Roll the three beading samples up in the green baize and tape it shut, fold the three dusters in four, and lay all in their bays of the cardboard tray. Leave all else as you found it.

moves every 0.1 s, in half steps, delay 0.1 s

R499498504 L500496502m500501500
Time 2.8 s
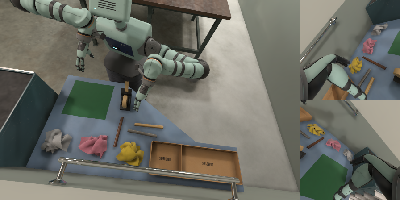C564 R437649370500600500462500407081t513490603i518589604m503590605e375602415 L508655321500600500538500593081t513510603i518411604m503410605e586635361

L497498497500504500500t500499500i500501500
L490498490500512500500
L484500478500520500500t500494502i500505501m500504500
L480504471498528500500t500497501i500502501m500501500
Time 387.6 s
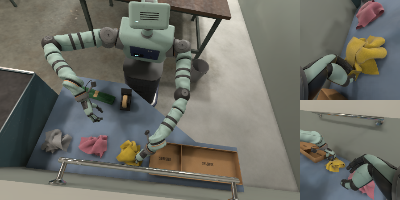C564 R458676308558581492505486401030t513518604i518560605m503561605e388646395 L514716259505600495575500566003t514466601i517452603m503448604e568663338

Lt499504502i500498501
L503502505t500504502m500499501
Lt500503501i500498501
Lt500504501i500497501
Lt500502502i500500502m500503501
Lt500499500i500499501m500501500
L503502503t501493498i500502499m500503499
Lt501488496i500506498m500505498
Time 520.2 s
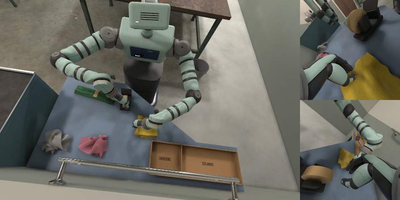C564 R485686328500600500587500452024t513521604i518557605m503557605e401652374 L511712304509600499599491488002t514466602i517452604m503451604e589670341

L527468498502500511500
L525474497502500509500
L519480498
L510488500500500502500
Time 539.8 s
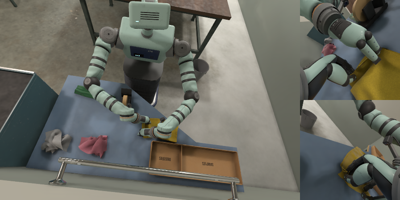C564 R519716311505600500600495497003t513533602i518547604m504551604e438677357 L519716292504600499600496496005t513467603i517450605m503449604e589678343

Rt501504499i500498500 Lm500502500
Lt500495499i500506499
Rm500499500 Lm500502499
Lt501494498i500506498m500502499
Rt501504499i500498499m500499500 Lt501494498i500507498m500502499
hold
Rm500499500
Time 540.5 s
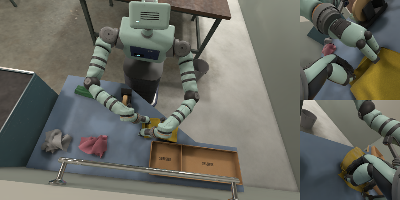C564 R519716311505600500600495497001t513534602i518547604m504549604e438677357 L519716292504600499600496496001t513465603i518452605m503452604e589678343

R502498502 L504500501m500502500
R502492502t501504499 L504494501
R502484500i499497500 L504486501
R502480502t501504499 L502480502
R503478505i500496499m500499500 L501476504m500502499
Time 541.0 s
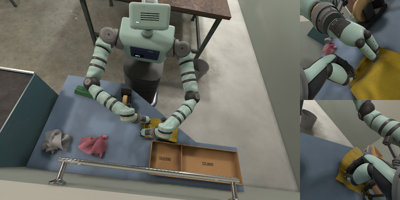C564 R519714311505600500600495497000t513535602i517547604m504548604e438676356 L520715292504600500600496496000t513465603i518453604m503453604e589677343

R503476503t501505498 L503476503t501494498
R504478501i500496498m500499500 L506478501
R502480500m500499500 L504480501
L502486502
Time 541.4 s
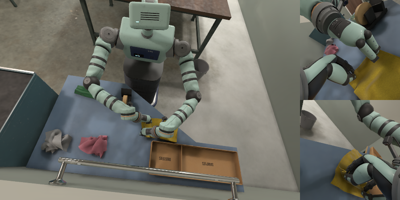C564 R520710311505600500600495497000t513535602i518547604m504547604e439673355 L521710292504600499600496496000t513465603i518453604m503453604e590675342

R500494502
hold
L500498502
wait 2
Rt501503499i500496499
Rt500498501i499500500m500502501
Rt500493502i500504501m500505501
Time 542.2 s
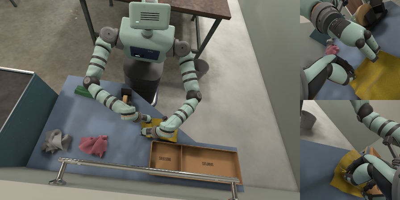C564 R520709311505600500600495497000t513535602i518547604m504547604e439672355 L521709292504600499600496496000t513465603i518453604m503453604e591674342

Rt500491502i500505501m500505501
hold
Li499505498
Rt500495500i500504500m500504500
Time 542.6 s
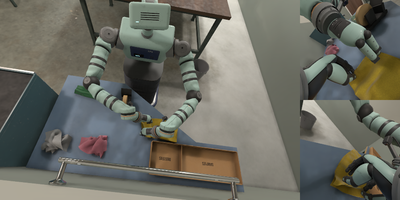C564 R520709311505600500600495497012t513527604i518552605m504552605e439672355 L521709292504600499600496496000t513465603i518453604m503453604e591674342

hold
R497498503t500496500i500505500m500505500
R495498503t500496500i500504500m500504500
R495496503i500503500
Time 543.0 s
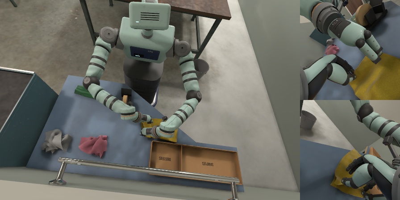C564 R520709311505600500600495497021t513523604i518556605m504557605e439673355 L521709292504600499600496496000t513465603i517453604m503453604e591674342

hold
hold
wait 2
R494496501499498494500t500498500i500502500m500502500 L502494502506500501500
R488496497500498484500t500497500i500503500m500503500 L504492501511498505500
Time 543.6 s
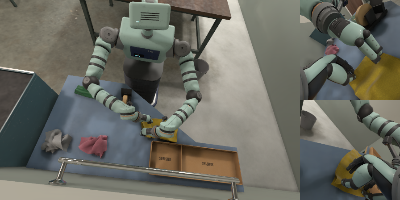C564 R520709311505600500600495497026t513520604i518558605m504559605e438673355 L521710292504600499600496496000t513465603i517453604m503453604e591674342

R483496494499496475500t500496500i500504500m500503500 L504488501515498505500
R479496493500494471500i500502500 L504484501519500506500
R477498493501492469500i500502500m500502500 L504482501519500508500
R479500493501492469500t500498500m500502500 L506480501516500510500
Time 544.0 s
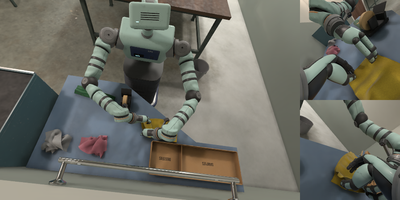C564 R517709310522598500598478500032t512517604i518562605m504562605e434679359 L522708292500599511600500497000t513465603i517453604m503453604e588673341

R485502495499494475500 L506482501511500507500
R490502498500496484500i500501500 L503488503507500504500
R496500501500498492500 L502492502
hold
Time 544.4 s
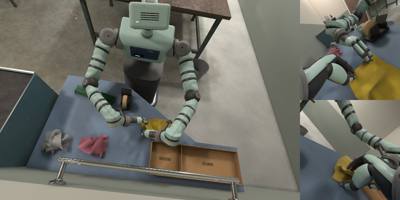C564 R514709308539592502592460505035t512515604i518563605m504564605e433686362 L523705292495598521600506497000t513465603i517453604m503453604e587671341

hold
hold
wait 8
R502500500498500500500m500501500
R503504497496500499500t500498500i500501500m500502500
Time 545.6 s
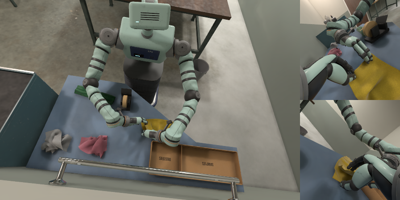C564 R514709308540592502591460505036t512515604i518564605m504564605e433686362 L523704291495598521600506497000t513465603i517453604m503453604e587671341

R504508493492500500500
R506510493488498499500t500498500i500502500m500502500
R508510493488498499500
R508510492490500500500t501498500i500502500
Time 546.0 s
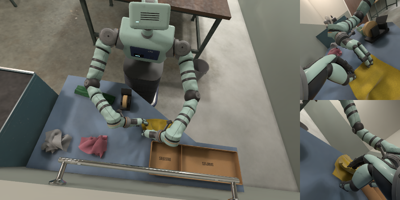C564 R515712306541591496591460509039t512513604i518565605m503566605e435687362 L523704291495598521600506497000t513465603i517453604m503453604e587671341

R506506493492500498500
R503502497494500499500
Rt499499500
hold
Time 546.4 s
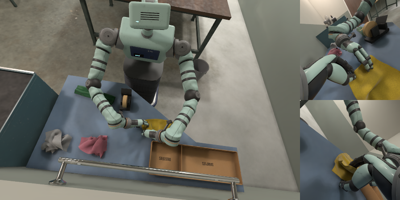C564 R516713304541591491591460511041t514513604i518566605m503566605e436689363 L523704292495598521600506497000t513465603i517453604m503453604e587671341

hold
R502502502t498498501
R502502502t498497501
Rt497497501
R502502500t497496500 L499492504
R502500498 L501486504
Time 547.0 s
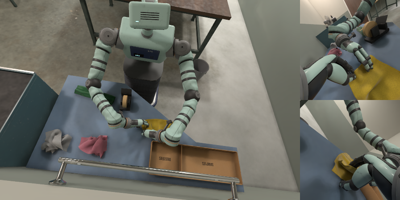C564 R516713304541591491591460510040t514514605i518566605m503566605e436688362 L523704292495598521600506497000t513465603i517453604m503453604e586671341

Rt497495500 L501484504
R502500498 L499484504
R505500497 L499486504
R509502498 L502490502
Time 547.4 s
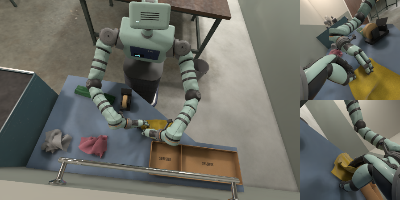C564 R517713303541591491591460511041t513512605i518566605m503566605e437688362 L523701292495598521600506497000t513465603i517453604m503453604e587670340

R510502500
R510502500t498497500
R508502502
hold
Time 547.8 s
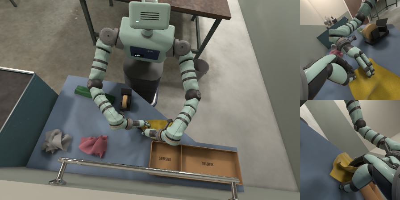C564 R518713302541591491591460511044t512510605i518566605m503566605e439688361 L523701292495598521600506497000t513465603i517453604m503453604e587670340

Rt499499500 L500496502
hold
Rt500501500
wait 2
R503500503t501501500
R508500502t501501500
R510500500
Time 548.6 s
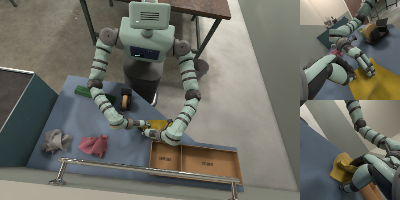C564 R519713302541591491591460511043t511511604i518566605m503566605e439688361 L523701292495598521600506497000t513465603i517453604m503453604e587670340

R512498503t501501500
R514498503t501501500
R514498501
R512498501t501501500
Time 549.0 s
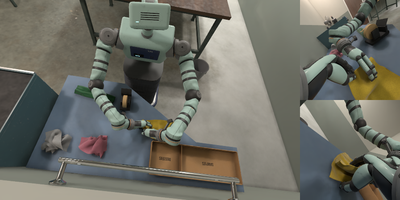C564 R521713302541591491591460511042t512512604i518566605m503566605e441688361 L523701292495598521600506497000t513465603i517453604m503453604e587670340

hold
hold
Rt501500501
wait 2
Rt501499500
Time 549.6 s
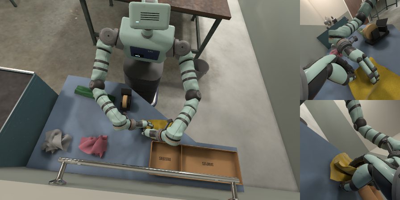C564 R523713302541591491591460511041t512513605i518566605m503566605e442687360 L523701292495598521600506497000t513465603i517453604m503453604e587670340

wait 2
Rt501501500i500499500
R497500503t501505499i500497500m500498500
R495500503t501510498i500494499m500497499
R496500501t501508499
R496498501t500509498i500494499m500496499
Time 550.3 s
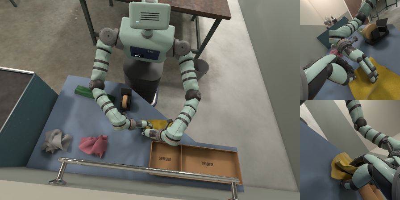C564 R522714302541591491591460511031t513519604i518562605m504564605e442688360 L523701292495598521600506497000t513465603i517453604m503453604e587670340

R495498503t500507499i500495500m500496500
R495498503
R495498503t500504500i500496500m500497500
R495500503t500504500m500496500
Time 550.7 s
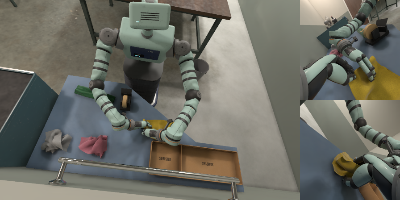C564 R521714302541591491591460511019t513527602i518557605m504560604e442688361 L523701292495598521600506497000t513465603i517453604m503453604e587670340

R496500501t500504500i500496500
R496498501t500504499i500497499m500496500
R495498503t500504499i500496499m500497500
R495498503m500497499
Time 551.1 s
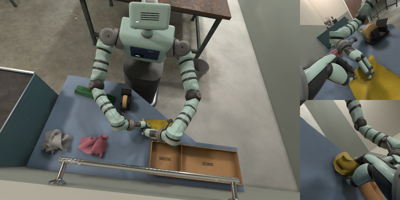C564 R520714301541591491591460511010t514531602i518552604m504556604e441688361 L523701292495598521600506497000t513465603i517453604m503453604e587670340

Ri500498500m500498500
R498498502t500502500i500498500m500498500
Rm500498500
Rt500502500i500498500
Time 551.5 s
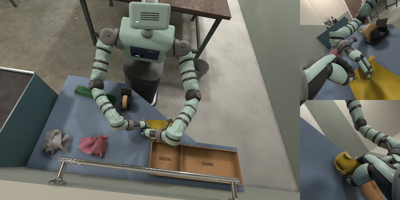C564 R520715301541591491591460511005t514534602i518550604m504553604e441688361 L523701292495598521600506497000t513465603i517453604m503453604e587670340

Rt500502500i500498500m500498500
Rm500498500
Rt500502500i500498500m500498500
Rt500503499i500497499m500498500
Rm500498500
